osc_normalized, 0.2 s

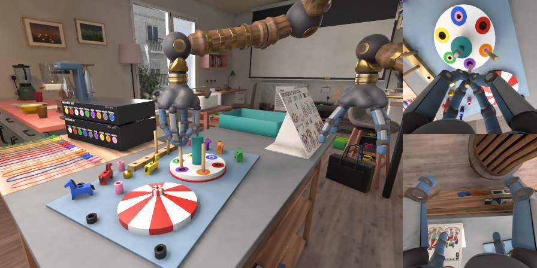R 408 11 130, 0 0 -100, 0 100 0, 195, tips 0 -110 179, 109 0 179, 0 109 179, -109 0 179. L 394 598 134, 0 0 -100, -23 -97 0, 4, tips 0 10 178, 15 0 179, -1 -14 179, -9 0 178. Base. Camera -259 548 346, 96 -3 -28, -3 -100 0

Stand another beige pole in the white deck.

[-0.001, -0.002, 0.000, 0.000, 0.000, 0.000, -1.00, 0.000, 0.000, 0.000, 0.000, 0.000, 0.000, 0.000, 0.000, 0.000, 0.000, 0.000, 0.000, 0.000, -0.006, -0.007, 0.012, -0.014, 0.001, 1.00, 0.000, 0.000, 0.000, 0.000, 0.000, 0.000, 0.000, 0.000, 0.000, -0.006, 0.000, 0.006, 0.000, 0.000, 0.000]
